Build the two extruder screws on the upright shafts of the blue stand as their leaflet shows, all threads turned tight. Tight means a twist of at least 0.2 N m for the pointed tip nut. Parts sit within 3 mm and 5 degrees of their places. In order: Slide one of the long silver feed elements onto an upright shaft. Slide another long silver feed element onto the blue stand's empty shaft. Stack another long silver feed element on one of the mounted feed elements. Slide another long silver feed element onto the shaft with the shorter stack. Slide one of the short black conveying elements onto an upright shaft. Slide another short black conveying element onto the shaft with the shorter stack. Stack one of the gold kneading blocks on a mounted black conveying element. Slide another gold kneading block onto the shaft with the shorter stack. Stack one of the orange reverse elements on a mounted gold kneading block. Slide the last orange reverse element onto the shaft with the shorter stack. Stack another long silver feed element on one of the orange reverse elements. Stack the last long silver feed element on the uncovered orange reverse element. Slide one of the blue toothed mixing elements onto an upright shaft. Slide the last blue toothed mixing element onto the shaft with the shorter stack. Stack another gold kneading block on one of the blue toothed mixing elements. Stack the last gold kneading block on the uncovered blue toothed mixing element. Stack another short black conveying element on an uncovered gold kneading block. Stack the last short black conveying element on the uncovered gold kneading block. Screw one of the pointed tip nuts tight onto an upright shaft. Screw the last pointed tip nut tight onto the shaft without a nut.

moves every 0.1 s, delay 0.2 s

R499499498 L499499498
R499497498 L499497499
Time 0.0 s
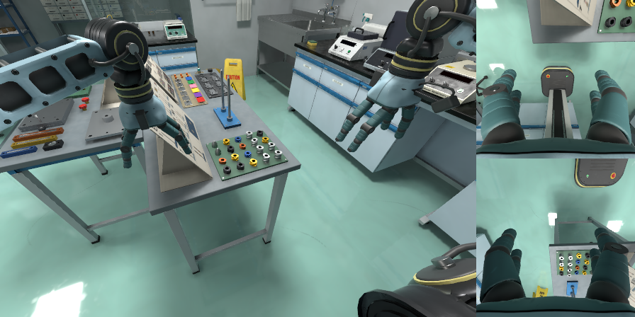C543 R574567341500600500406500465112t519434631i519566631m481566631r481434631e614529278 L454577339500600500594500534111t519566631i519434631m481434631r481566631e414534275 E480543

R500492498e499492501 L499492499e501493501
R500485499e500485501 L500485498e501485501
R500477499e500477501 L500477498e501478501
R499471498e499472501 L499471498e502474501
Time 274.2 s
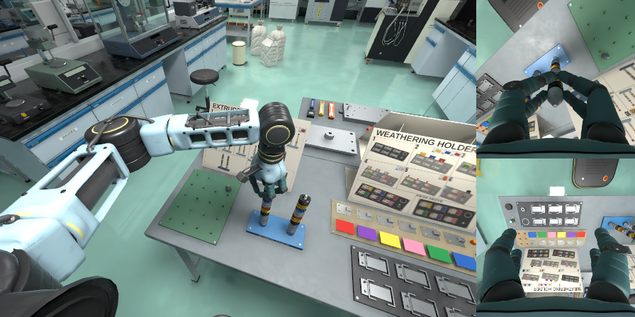C546 R626566271500600500405500532112t519434631i519566631m481566631r481434631e617529197 L519615333500600500451500587005t519512629i519491627m481481631r481518631e443566325 E519546

L500500503500520500500t500480490i500528484m500534481r500466481
Lt500487493i500520488
Lt500495498i500508496m500527487r500475487
Lt500502501i500499501m500518493r500484493
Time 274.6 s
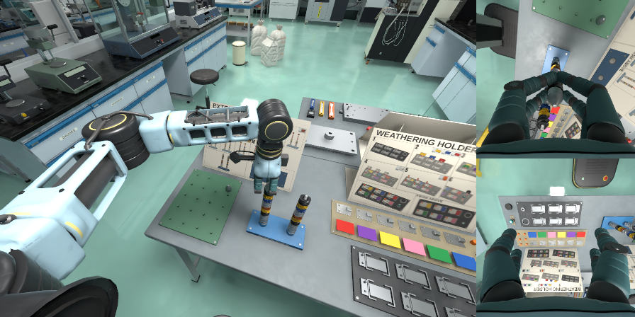C546 R626566272500600500405500532112t519434631i519566631m481566631r481434631e617529197 L518615335499600499506501600000t519507626i519496624m481482631r481517630e442564324 E519546

Lt500508503i500490504m500508497r500493497
Lt500511504i500485505m500503499r500499499
L499500499501501500500t500506502i500490503m500506498r500495498
L499500501500510500500t500493497i500509496m500520492r500481492
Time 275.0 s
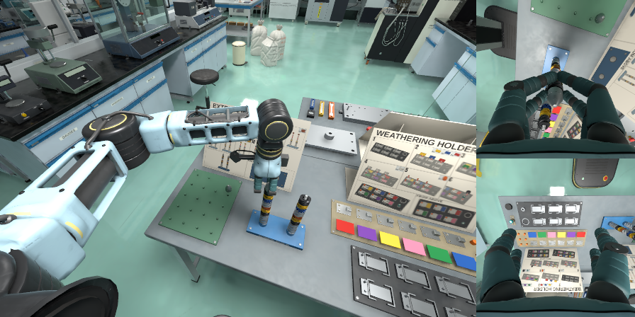C546 R626566272500600500405500532112t519434631i519566631m481566631r481434631e617529197 L518615335499600499507501600000t519510627i519494626m481481631r481518630e443564325 E519546

L499500503500524500500t500482492i500525487m500532484r500469484
L501499506500541500500t500482492i500526486m500533482r500467482
L502499507500556499500t500491495i500515491r500469482
L505499508500566499500t500497499i500505497m500524489r500477489
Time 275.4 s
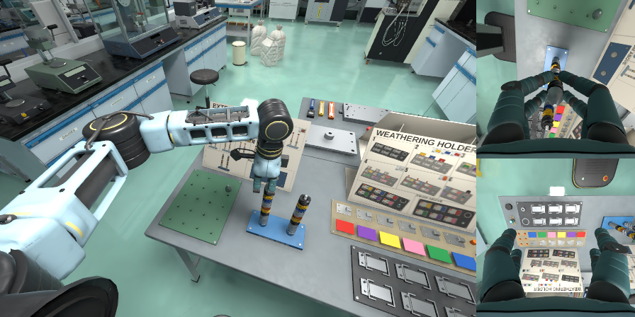C546 R626566272500600500405500532112t519434631i519566631m481566631r481434631e617529197 L518615336499600499519501598000t519508626i519495625m481482630r481517630e443564325 E519546

L504500508501569500500t500504502i500496502m500515494r500486495e509494501
L501499508501553500500t500510504i500487505m500505498r500497499e507492501
L500500505501531499500t500510504i500486505m500503499r500499500e503497500
Lt500501500i500497501m500512496r500489496e501499500
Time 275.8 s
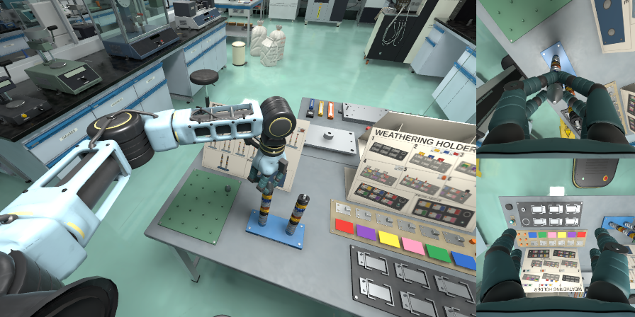C546 R626566272500600500405500532112t519434631i519566631m481566631r481434631e616529198 L520615339499600500582501558000t519508626i519495625m481481631r481517630e444564325 E519546

L499500499500504500500t500488495i500516492m500525489r500475489
L499500498500501500500t500480490i500528484m500534481r500466481
Lt500485493i500522488
L499499498t500494497i500510495m500528486r500472486
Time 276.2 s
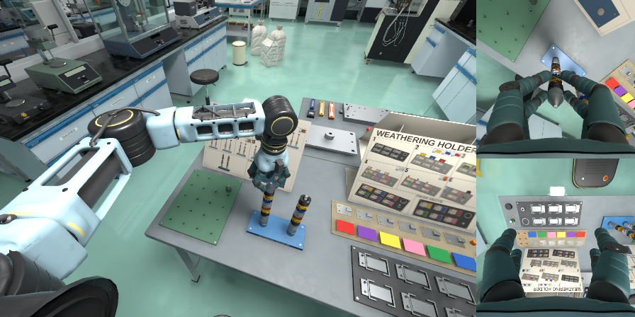C546 R626566271500600500405500532112t519434631i519566631m481566631r481434631e617529197 L521615339500600500594500533005t519512628i519490627m481482630r481519630e446562325 E519546

Lt500501500i500501500m500519492r500481492
Lt500504501i500497501m500516494r500484494
L499498498t500516504i500483505m500501499r500498499
L499497498t500528505i500468507m500484501r500515501
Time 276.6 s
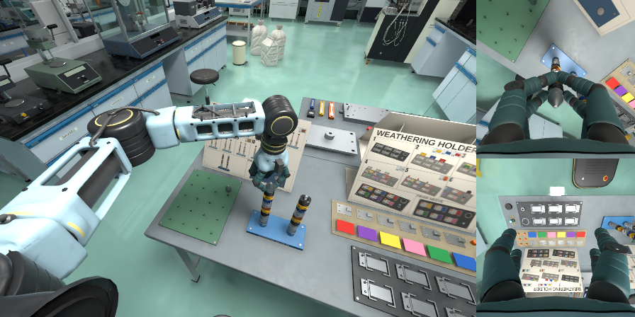C546 R626566271500600500405500532112t519434631i519566631m481566631r481434631e617529197 L521615339500600500594500533000t519508626i519496624m481482630r481518630e446562325 E519546

Lt500528504i500466506m500479501r500521501
Lt500518501i500476502m500479500r500521500
Li500488500m500489500r500512500
Lr500504500
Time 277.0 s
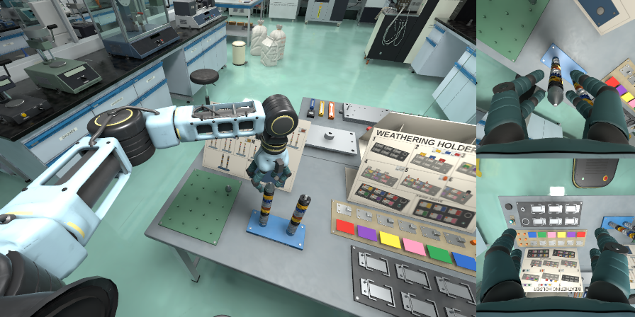C546 R626566271500600500405500532112t519434631i519566631m481566631r481434631e617529197 L521615339500600500594500533047t519534631i519470631m481471631r481529631e446562325 E519546

Li500499500r500501500
L498496499501493499500t500489500i500511500m500512500r500488500
L496488498501481498500m500512500
L493478496502465495500t500488500i500512500m500511500r500489500
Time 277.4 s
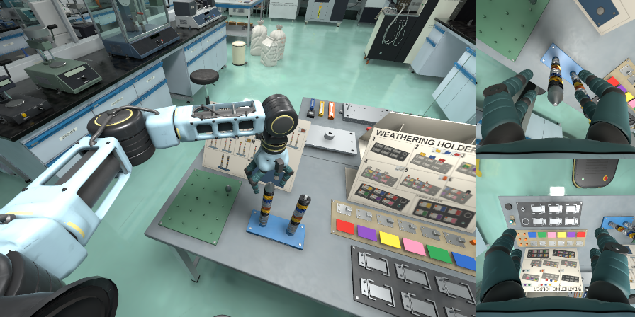C546 R626566271500600500405500532112t519434631i519566631m481566631r481434631e617529197 L521615339500600500594500533066t519541631i519459631m481460631r481540631e446562325 E519546

L490468494502451493500t500496499i500506499m500505499r500495499
L484471496501441491500t500488497i500518495m500518495r500482495
L476485501499437490500t500495499i500507499m500507499r500493499e466497496
L471503505498436489500t500489498i500516496m500516496r500484496e461506493
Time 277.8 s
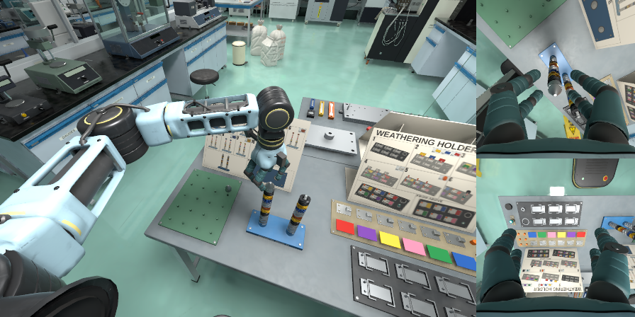C546 R626566271500600500405500532112t519434631i519566631m481566631r481434631e617529197 L519608338504600503575495566041t519529631i519471631m481472631r481528631e441561325 E519546

L471518506496436488500t500504501i500494502m500493502r500507502e460513490
L475527505495436486500i500492502e464518488
L479531505493436485500e469518487
L482532506492437484500
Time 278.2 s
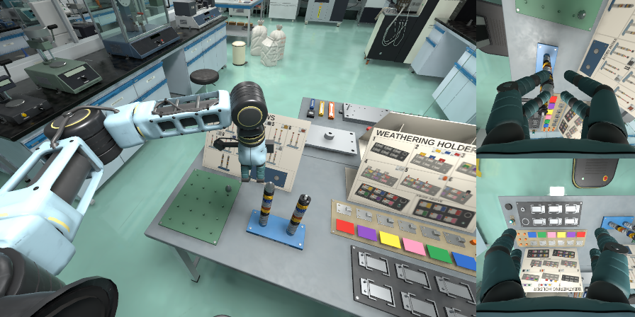C546 R626566272500600500405500532112t519434631i519566631m481566631r481434631e617529197 L511606340514599509503490599020t519520629i519483629m481484629r481516629e428562323 E519546

L485532508491438483500t500501501
L488532510489438482500
L491532512488439481500
L492531515486439480500
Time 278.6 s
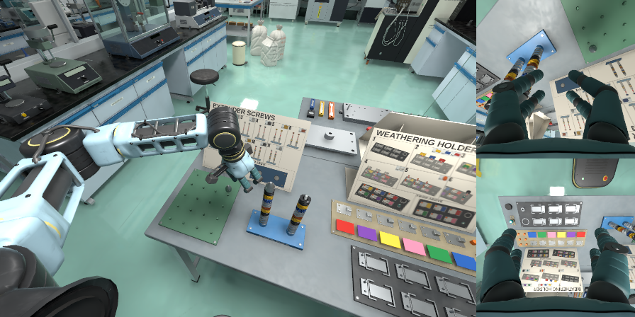C546 R626566271500600500405500532112t519434631i519566631m481566631r481434631e617529197 L505618343523596516430506571036t519526631i519474631m481474631r481526631e417569317 E519546

L494530518485440479500
L495529520484441478500e492516489
L495529522483442477500
L494528524481442476500
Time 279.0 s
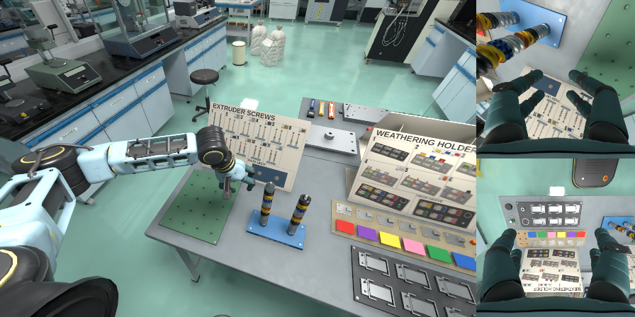C546 R626566272500600500405500532112t519434631i519566631m481566631r481434631e617529197 L502630348532592521406533499036t519527631i519474631m481474631r481526631e412576312 E519546

L492528526480443475500
L491528527479444474500
L489528528478445473500
L487528528476445472500
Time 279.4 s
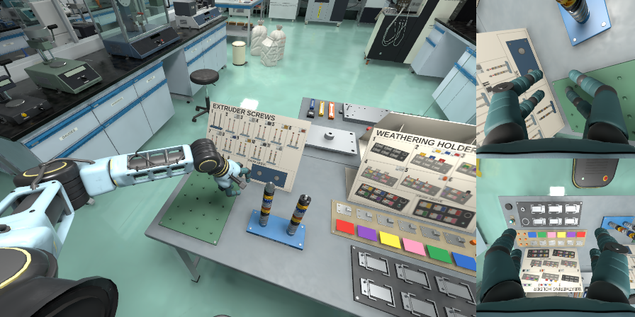C546 R626566272500600500405500532112t519434631i519566631m481566631r481434631e617529197 L501640357541587527446547430036t519527631i519474631m481474631r481526631e410583309 E519546

L485528529475446472500e503518491
L485526527476452474500e504516492
L487522522481462478500e505513494
L490516515487475485500
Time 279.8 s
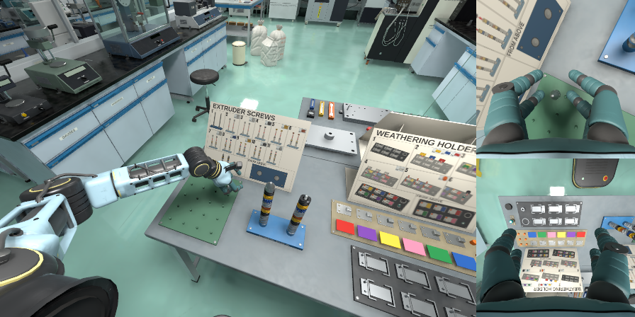C546 R626566272500600500405500532112t519434631i519566631m481566631r481434631e618529197 L497651368549581533520526406036t519527631i519474631m481474631r481526631e410590304 E519546

L493510509494487492500
L497504505
hold
hold
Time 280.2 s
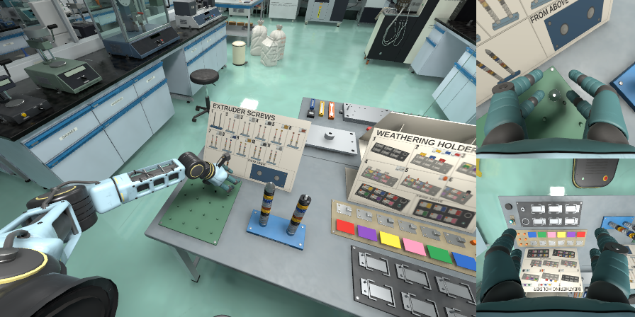C546 R626566271500600500405500532112t519434631i519566631m481566631r481434631e618529197 L493657374553577536556501417036t519527631i519474631m481474631r481526631e412593303 E519546

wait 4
L500499499
hold
hold
hold
L499510499
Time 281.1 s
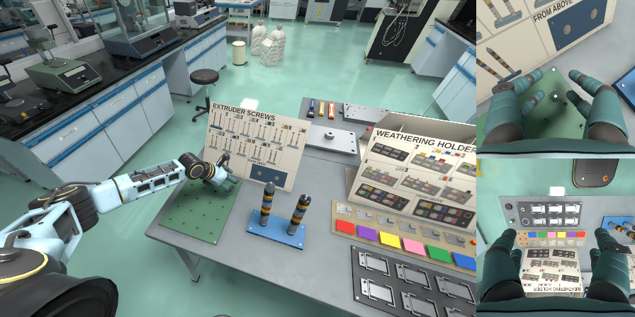C546 R626566272500600500405500532112t519434631i519566631m481566631r481434631e617529197 L493658375553576537557501418036t519527631i519474631m481474631r481526631e412594303 E519546

L498519498
L498523498
L499520498
L499514499
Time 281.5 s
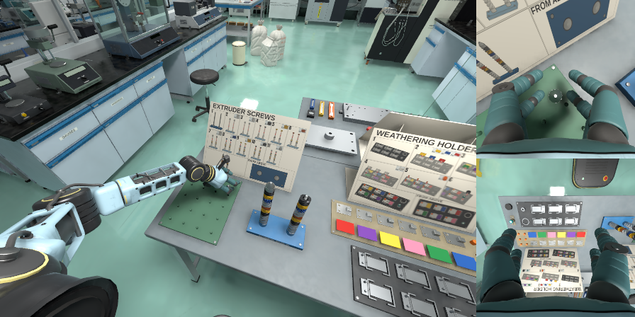C546 R626566272500600500405500532112t519434631i519566631m481566631r481434631e617529197 L493662375553577537557500417036t519527631i519474631m481474631r481526631e413595302 E519546

L499508499
hold
hold
hold
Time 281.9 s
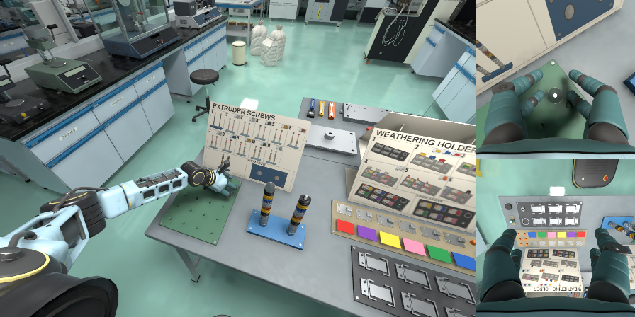C546 R626566272500600500405500532112t519434631i519566631m481566631r481434631e617529197 L493667375553576537557500418036t519527631i519474631m481474631r481526631e415597302 E519546

Lm500508500r500492500
hold
Lm500508500r500492500
Lm500507500r500494500
Lm500508500r500492500
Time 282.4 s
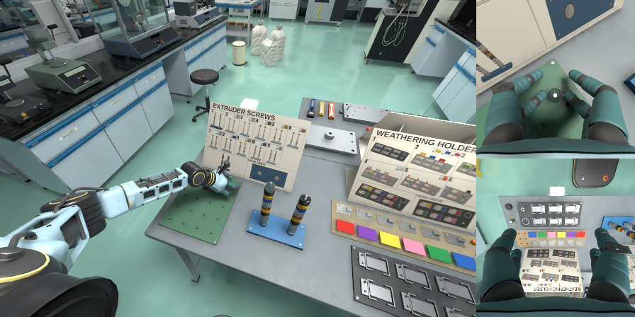C546 R626566272500600500405500532112t519434631i519566631m481566631r481434631e617529197 L493667375553576537557501418036t519527631i519474631m481480631r481520631e415597302 E519546

Lm500509499
Lm500510498r500491499
Lm500513496r500489498
Lm500514496r500487496
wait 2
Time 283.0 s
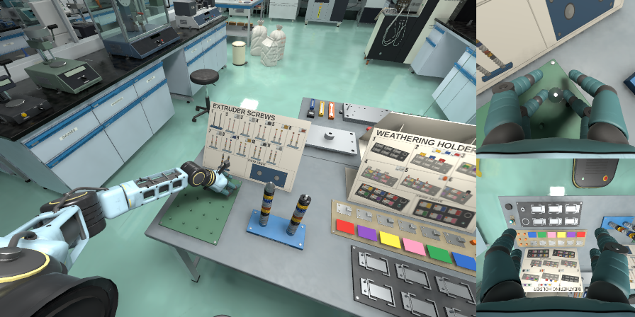C546 R626566272500600500405500532112t519434631i519566631m481566631r481434631e618529198 L493667375553577537557501418036t519527631i519474631m481482633r481518633e415597302 E519546

L500494500
L500487499
L503473498500499500500
L507462495
L517452491500497500500
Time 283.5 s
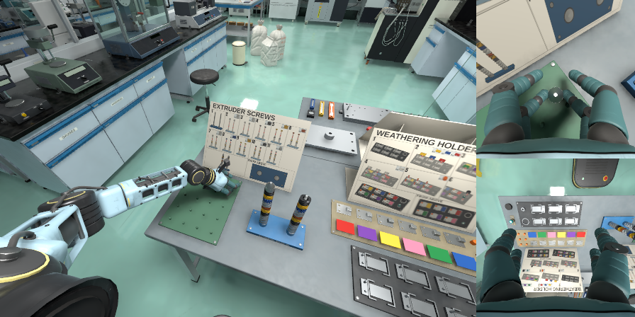C546 R626566272500600500405500532112t519434631i519566631m481566631r481434631e617529197 L493664375553577537557500418036t519527631i519474631m481482633r481518633e415596302 E519546

L528448486500495499500
L536447483500494499500
L541449481500494500500e515498512
L542449480500494500500e522498515
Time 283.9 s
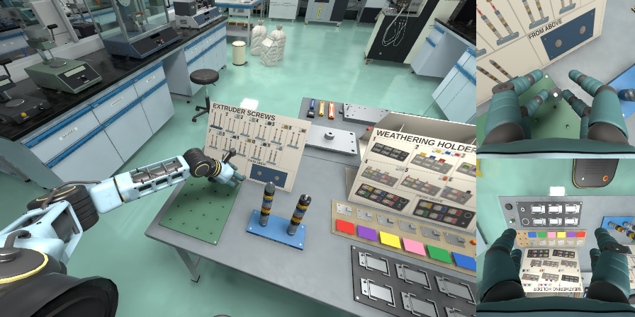C546 R626566271500600500405500532112t519434631i519566631m481566631r481434631e618529197 L500647371551576539560500420036t519527631i519474631m481482633r481518633e412593303 E519546

L542450479500494500500
L542451479500493499500
L542451479500494499500
L542452478500494500500
